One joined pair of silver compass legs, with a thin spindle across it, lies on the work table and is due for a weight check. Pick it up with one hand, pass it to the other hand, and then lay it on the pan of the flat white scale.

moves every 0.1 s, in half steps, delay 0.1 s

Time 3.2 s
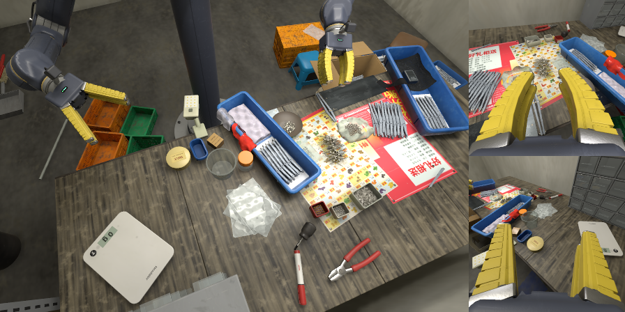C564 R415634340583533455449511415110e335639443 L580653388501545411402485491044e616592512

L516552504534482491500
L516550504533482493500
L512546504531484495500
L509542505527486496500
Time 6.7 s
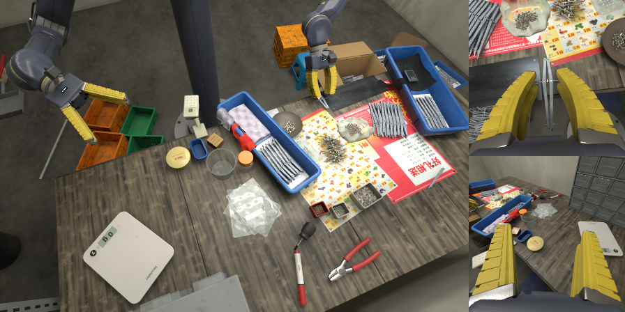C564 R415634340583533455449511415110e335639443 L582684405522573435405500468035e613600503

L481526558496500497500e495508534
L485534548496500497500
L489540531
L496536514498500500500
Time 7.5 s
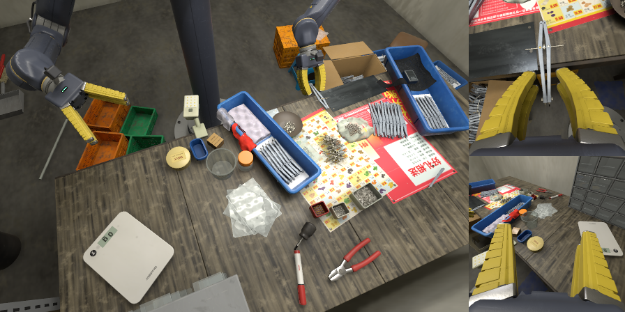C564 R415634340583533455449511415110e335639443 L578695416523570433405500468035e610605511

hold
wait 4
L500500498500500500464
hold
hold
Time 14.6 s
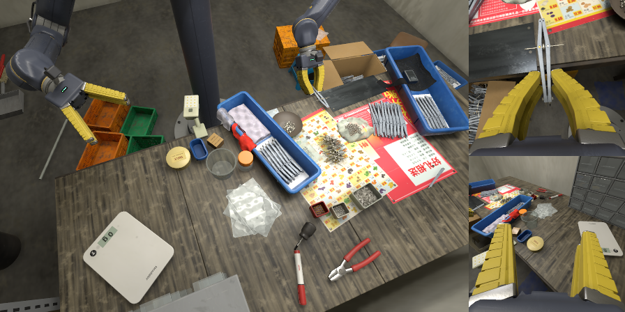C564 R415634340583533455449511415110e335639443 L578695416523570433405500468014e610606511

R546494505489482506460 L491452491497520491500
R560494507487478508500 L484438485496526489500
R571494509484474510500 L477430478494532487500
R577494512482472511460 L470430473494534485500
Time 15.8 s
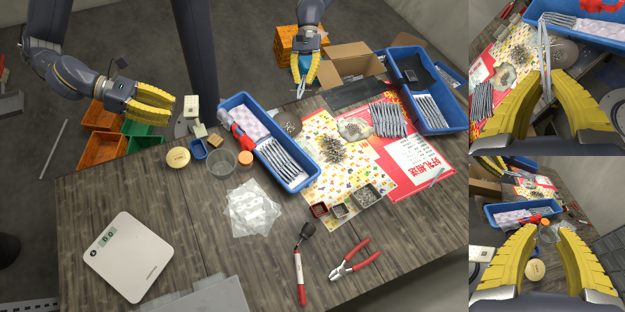C564 R456633346591541490501474403036e342635408 L556662397495562421408527528013e617591497

R573510513482470511500 L417474431494534487500
R573512513482470511500 L418478429496532487500
R573514513482470511500 L418484429496530487500e475484387
R571514513482470511500 L416488429496528487500
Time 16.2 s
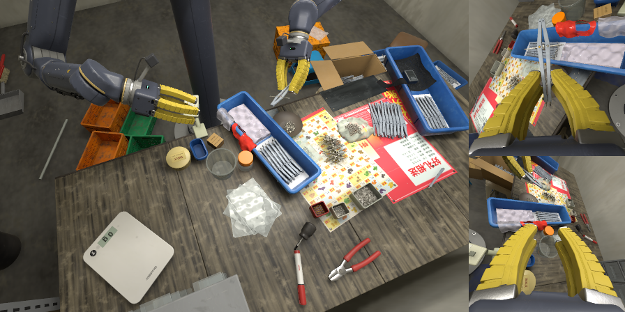C564 R471635349588548503524462410036e352633393 L539657382482560422420538547013e614590477

R569516512482472511500e563494443 L415492431496526489500
R567518512482472509500e564496449 L419494433498526490500
R561516511484474510500 L428498441497522491500
R549514507487480508500 L439498446497518491500
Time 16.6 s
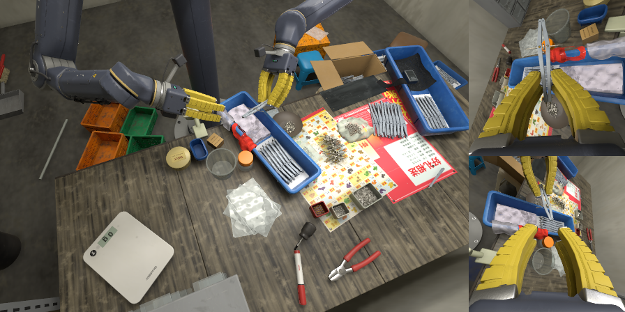C564 R486638352582555515545454423036e365632381 L522655367472560425435545561013e607587453

R535510507491486507500 L453500461497512495500
R523508506493490503500 L468500473498510498500
R512504502496494501500 L484500487
hold
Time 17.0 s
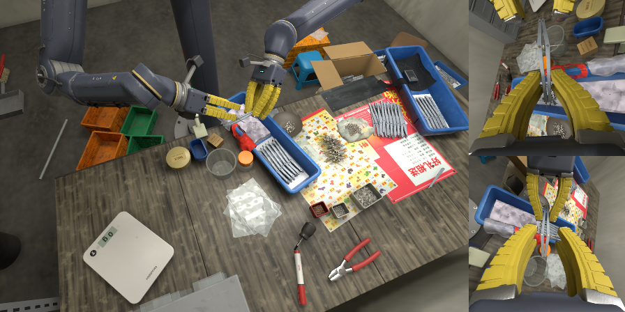C564 R494641353577560520555451433036e373630375 L512655358467560427443549566013e600585441

hold
hold
hold
hold
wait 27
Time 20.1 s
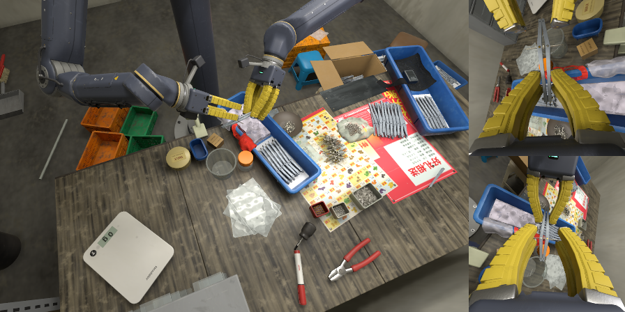C564 R495641353577561520556450434036e373630374 L511655358466560427444549567013e599585440

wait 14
R514512504497504504500
R527524508495506507500
R537532512495508509500
R537534510495508509500
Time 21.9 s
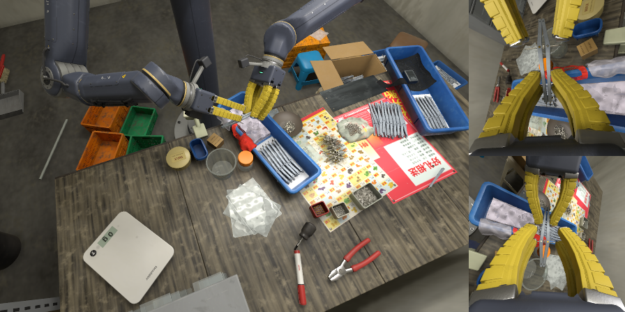C564 R498644355576563517556451434036e375631374 L511655358466560427444549567013e599585440

R533530509497506508500
R525520508
R512510504
hold
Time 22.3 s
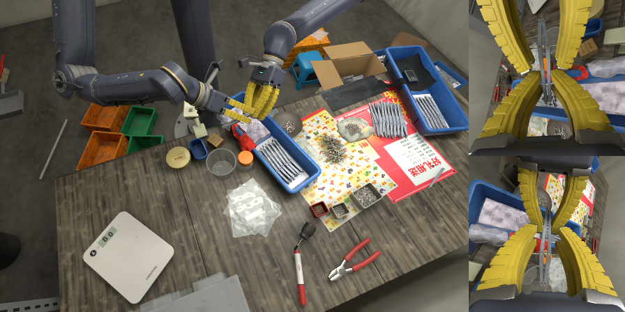C564 R504650356573567513556452433036e382633374 L511655358466560427444549567013e599585440

R500502500
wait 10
R500500500500500500464
hold
hold
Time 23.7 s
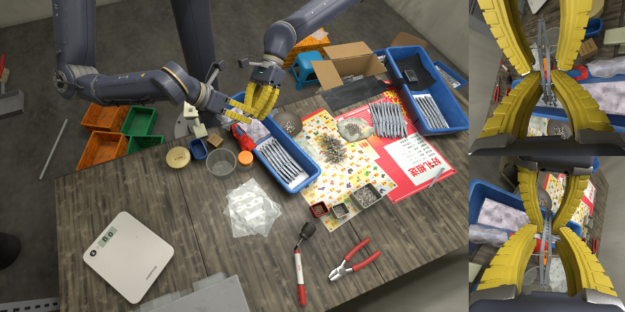C564 R505650356573567513556452433036e382634375 L511655358466560427444549567013e599585440

hold
hold
hold
hold
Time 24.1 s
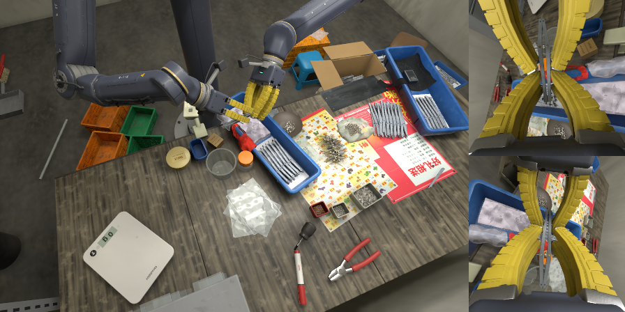C564 R504650356573567513556452433019e382634375 L511655358466560427444549567013e599585440

hold
hold
hold
hold
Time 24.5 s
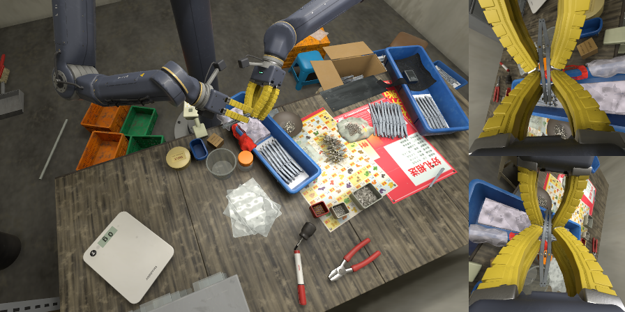C564 R504650356573567513556452433017e382634375 L511655358466560427444549567013e599585440

hold
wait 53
L498498500500500500540
L498498500500500500540
L498498500500500500540
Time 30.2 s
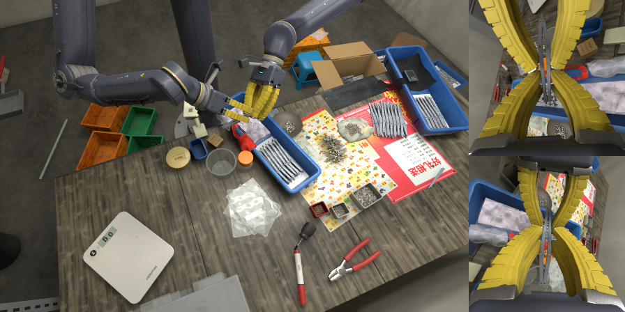C564 R504650356573567513556452433017e382634375 L511655358466560428444549567013e599585440

L500498500500500500540
L500500500500500500540
L502502500500500500539
hold
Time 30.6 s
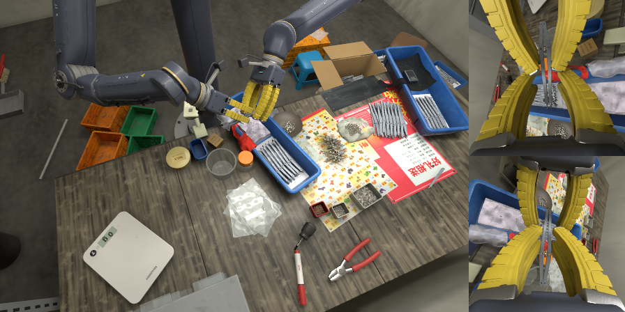C564 R505650357573567513556452433016e382634375 L511655358467560428444549567047e599584440

hold
hold
hold
L503498505
L512494516
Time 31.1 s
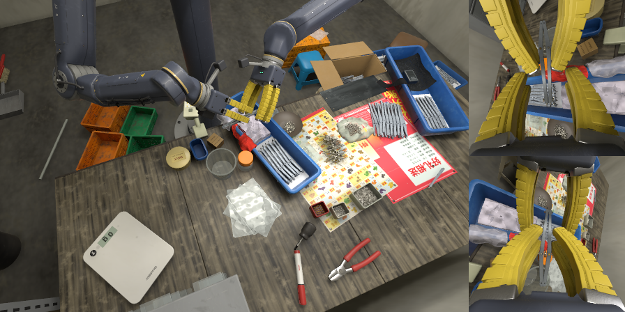C564 R505650356573567513556452433016e382634375 L511655357466560428444549567067e599584440

R497498495500502500500 L526486530
R485498481500506498500e491504509 L539476548
R471498465504512499500 L550470560
R453498446507518497500 L551470562
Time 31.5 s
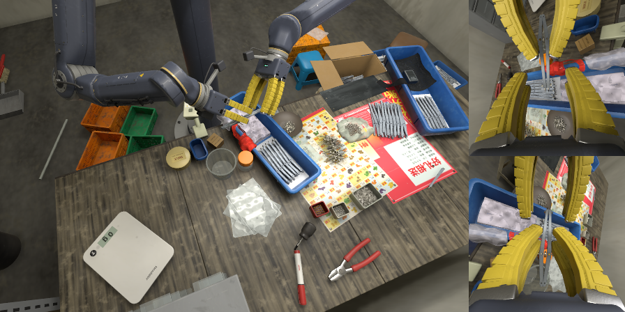C564 R503650355574566512554451431016e381634375 L516652364467560427444549567067e604582446

R440498428509524497500 L545474553
R431498419509528497500 L532482539
R428498414510532498500e457496516 L522488526
R426500414510534498500e463500519
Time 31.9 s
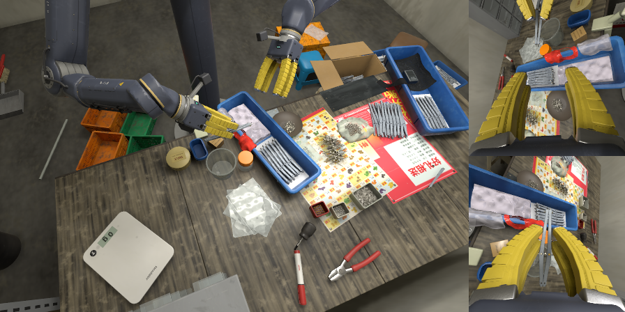C564 R492649341576565503542455421016e373632377 L525647375467560427444549567067e612576459

R426502414511534496500 L501498504
R426504412511534496500
R428506414512534498500
R428508414512536498500e482498509
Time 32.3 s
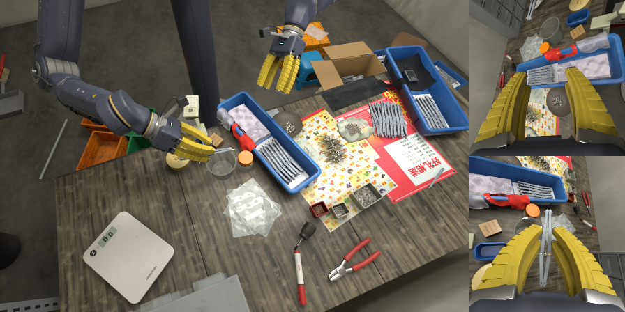C564 R477650323577563491520462410016e365632380 L526646377466560427444549567067e613575461

R428508414511536496500e488504510
R430510417511538496500e493504509
R431514419512538498500e495502505
R433516421512538498500e500502502
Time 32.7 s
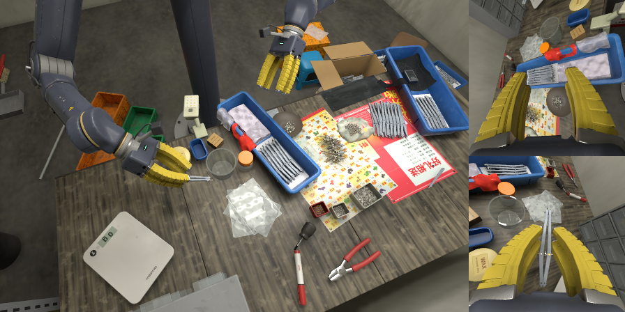C564 R462651304575562477495470405016e362631382 L526646377466560427444549567067e613575461

R435516423512538498500e504502499
R438518428511538496500
R442520430510536498500
R443522433512536498500
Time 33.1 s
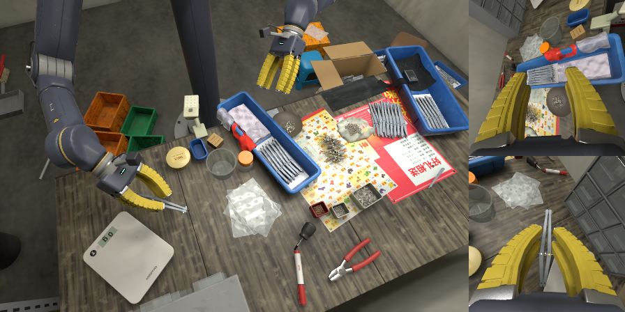C564 R448655288568563463469480407016e363632382 L526646377466560427444549567067e613575461

R445522433512538498500
R447524437513538496500e526506492
R448526440512538498500
R452530444512538498500
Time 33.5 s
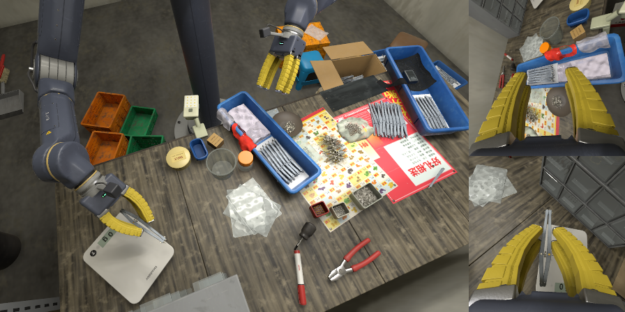C564 R437660274559566453446489417016e366632380 L526646377467560427444549567067e613575461

R455530449510536498500
R462526456509532497500
R471522463508526499500
R482518475506520499500
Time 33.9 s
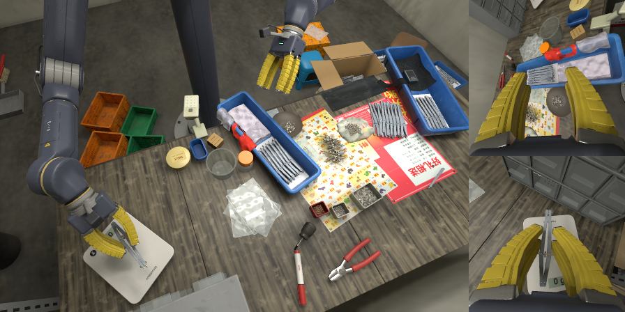C564 R427666263548569445426498432016e371632377 L526646377467560428444549567067e613575461

R488512484504514499500
R495506493
R498500498
R500500500
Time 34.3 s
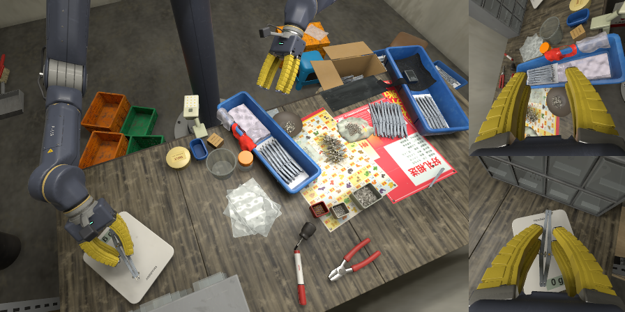C564 R424669259543570443420500440016e374632375 L526646377466560428444549567067e613575461

hold
hold
hold
hold
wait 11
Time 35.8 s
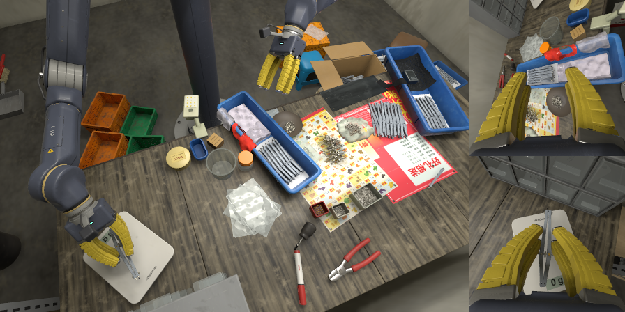C564 R424669259543570443420500440016e374632375 L526646377466560428444549567067e613575461

hold
hold
hold
hold
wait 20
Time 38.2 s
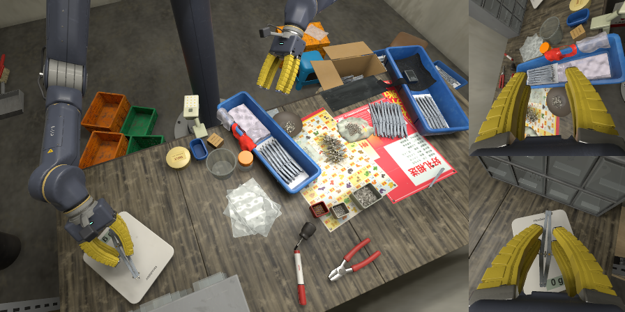C564 R424669259543570443420500440016e374632375 L526646377466560428444549567067e613575461

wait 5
R500518498502500502500
R499538494
R499550492504500503500
R499550494
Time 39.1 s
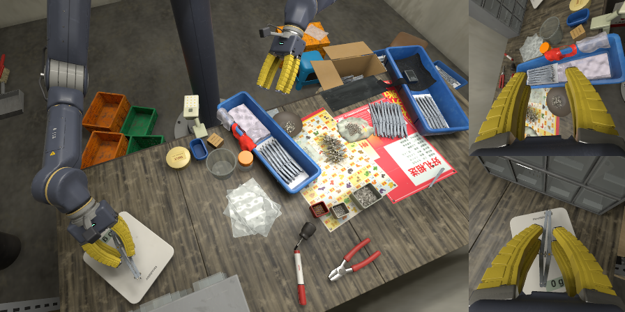C564 R424672259542571444420500440016e376632375 L526646377467560428444549567067e613575461

R499540496
R500530498
R498516500
R498510502
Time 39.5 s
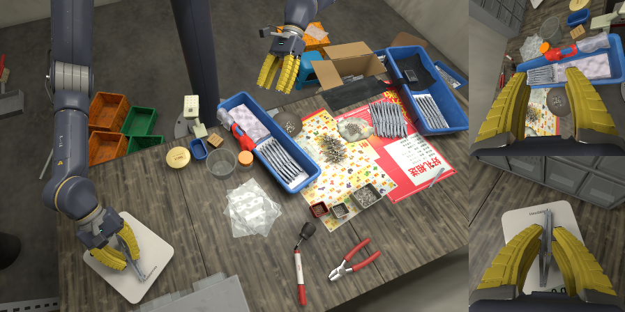C564 R424681258542572445420500440016e379632374 L526646377466560428444549567067e613575461

hold
hold
hold
hold
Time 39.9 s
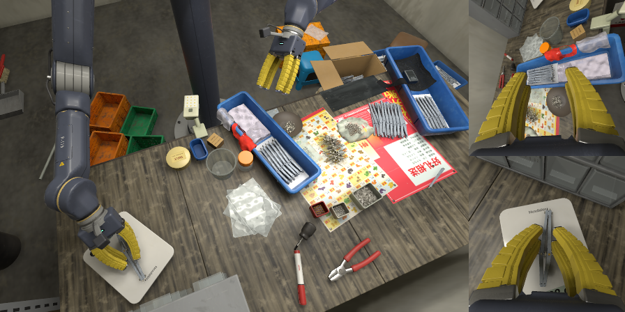C564 R424682258541572444420500440016e380633374 L526646377466560428444549567067e613575461

hold
hold
hold
hold
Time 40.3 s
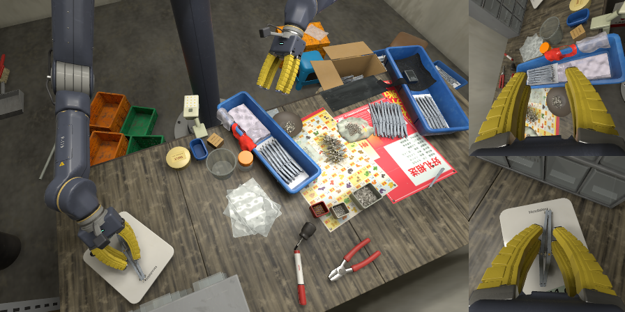C564 R424682258541572445420500440016e380633374 L526646377466560428444549567067e613575461

hold
hold
hold
hold
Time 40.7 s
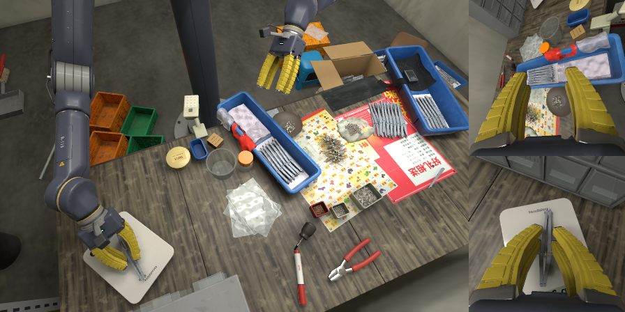C564 R424682258541572444420500440016e380633374 L526646377466560428444549567067e613575461

hold
hold
R500500500500500500533
hold
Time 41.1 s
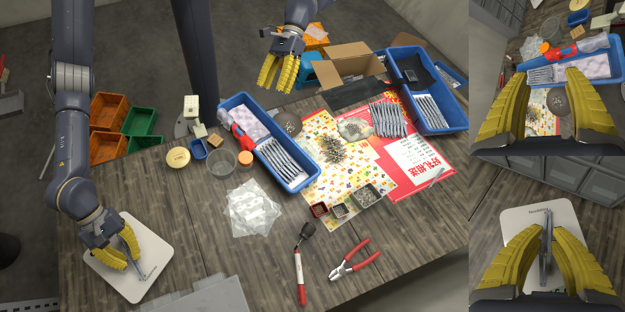C564 R424682258541572444420500440016e380633374 L526646377466560428444549567067e613575461

hold
hold
hold
hold
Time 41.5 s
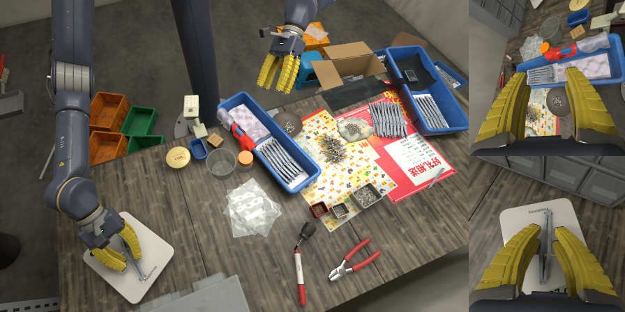C564 R424682258541572444420500440030e380633374 L526646377466560428444549567067e613575461

hold
hold
R500496502
R495484505
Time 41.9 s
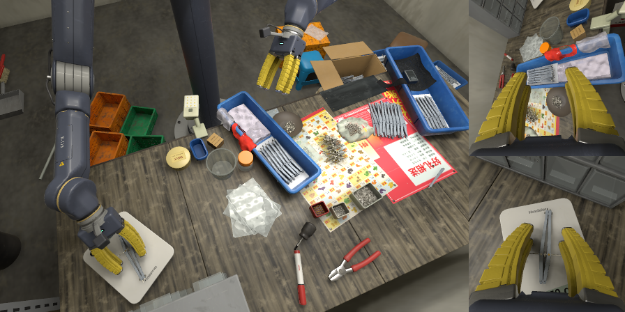C564 R424682258541572444420500440050e380633374 L526646377466560428444549567067e613575461

R490466513
R482446524
R479432533
R469424542
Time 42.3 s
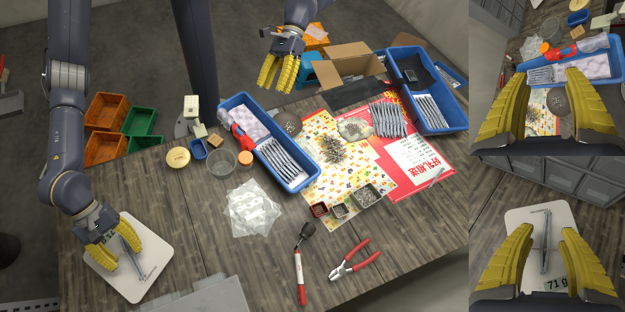C564 R422676260541572444420500441050e374632376 L526646377466560428444549567067e613575461

R467426546e433488526
R469434542e442488524
R477448535e453486519
R482462526e466488513
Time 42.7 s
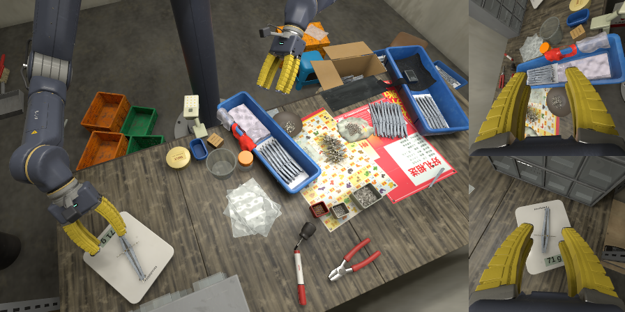C564 R415661269541572444420500441050e360630382 L526646377466560427444549567067e613575461

R487476516
R495488507
hold
hold
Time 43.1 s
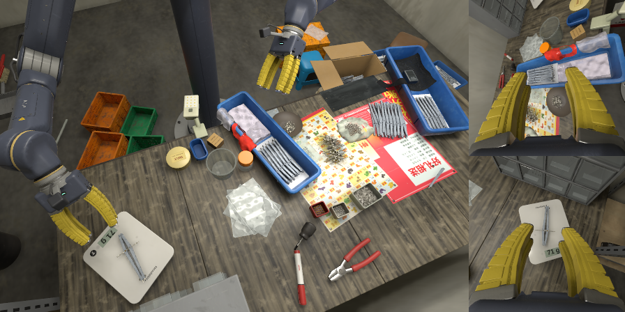C564 R413655273541572444420500440050e355628384 L526646377466560428444549567067e613575461

hold
hold
hold
hold
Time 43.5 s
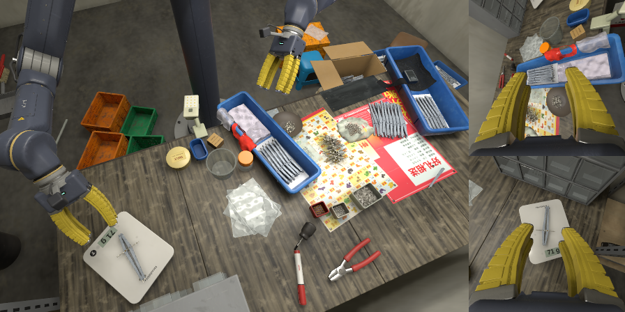C564 R413655273541572444420500440050e355628384 L526646377466560428444549567067e613575461

hold
hold
hold
hold
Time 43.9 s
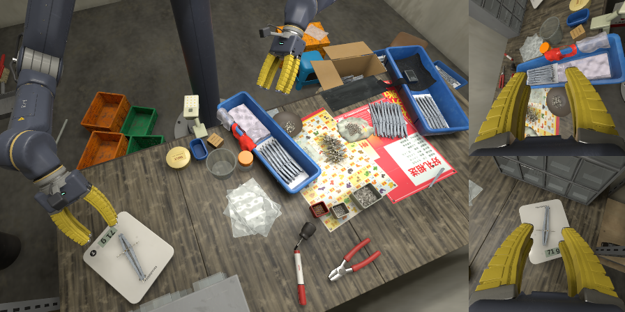C564 R413655273541572444420500440050e355628384 L526646377466560428444549567067e613575461

done
